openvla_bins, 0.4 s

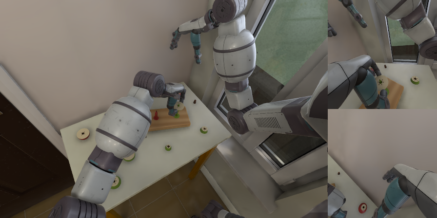R 95 -247 755, -6 60 79, -72 -58 38, 119, tips 21 -14 152, 30 130 154, 6 130 155. L 67 -7 799, 20 70 69, -45 69 -56, 29, tips 23 -24 136, 24 -91 137, 9 -56 78. Camera 723, 6 -60 -79

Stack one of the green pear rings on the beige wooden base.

128 128 128 128 128 128 255 128 128 128 128 128 128 128 128 128 126 149 156 128 128 128 29 128 128 128 128 128 128 128 128 128
